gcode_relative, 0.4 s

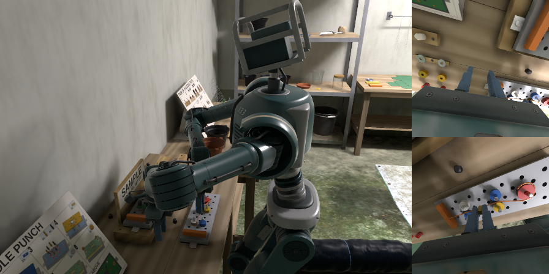R 266 60 57, 1 10 -100, -16 -98 -10, 10. L 357 242 86, 0 1 -100, 0 -100 -1, 33. Base. Camera 50 1035 781, 17 -90 -40, -98 -18 -2

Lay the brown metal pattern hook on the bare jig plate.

T1 G91 G1 X-0.4 Y0.7 Z-12.4 A-3.6 B0.3 C0.0 S0.0
